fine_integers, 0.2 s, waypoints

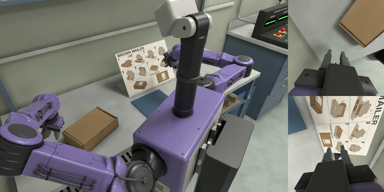R 440 -603 205, 61 -39 -69, 69 -17 71, 30. L 556 193 173, 26 -1 -97, -86 -45 -22, 30. Base. Camera -123 469 856, 45 -65 -61, -83 -56 -1
44043,-60322,20507,19307,13642,3839,2980,55591,19349,17279,-25543,15678,-3468,2977,0,0,0

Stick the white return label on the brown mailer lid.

43106,-67634,21050,19268,12834,3528,2980,55601,19361,17267,-25544,15676,-3461,2977,3,2,-1
